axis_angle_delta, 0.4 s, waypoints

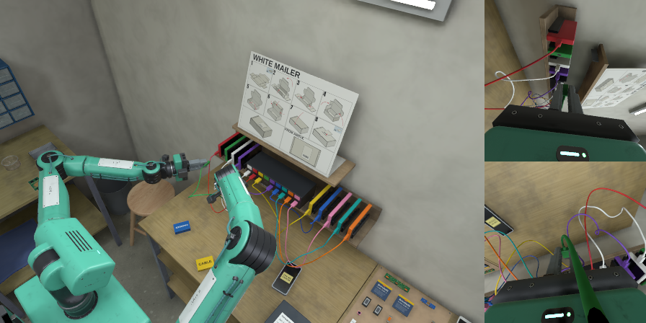R 673 37 261, 38 6 -92, 11 99 11, 15. L 679 257 305, 88 -46 -8, 6 -5 100, 11. Base. Camera 72 -541 1256, 52 50 -69, 69 -73 -1

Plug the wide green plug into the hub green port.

right position: 3.7 -1.2 0.9; rotation: -0.61 -0.52 0.60 10.3; gripper: 0.0
left position: 3.5 0.4 -3.3; rotation: -0.38 -0.46 -0.80 8.3; gripper: 0.0
